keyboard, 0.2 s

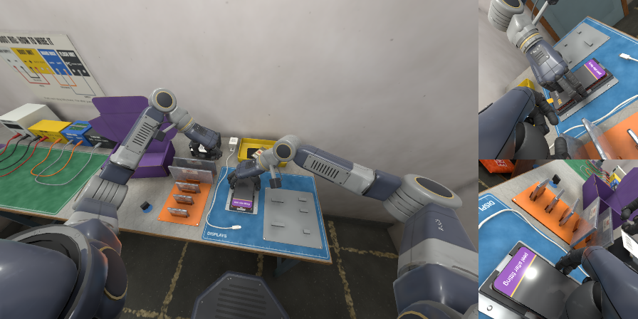R 22 523 333, -1 100 0, -99 -1 15, 82, tips 15 -2 124, 23 95 126, 6 96 125, -10 41 64, -21 40 57. L -113 436 399, 0 100 0, -99 0 16, 9, tips 17 -30 106, 17 -64 108, 6 -44 74, -10 -40 66, -21 -39 59. Base. Camera 554, 0 74 67, 100 0 0

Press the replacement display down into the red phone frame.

R> a1 r7 x6 thumb 0 4 0 index 0 -3 0 middle 0 -4 0 ring 0 -1 1 little 0 -1 2 L> x1
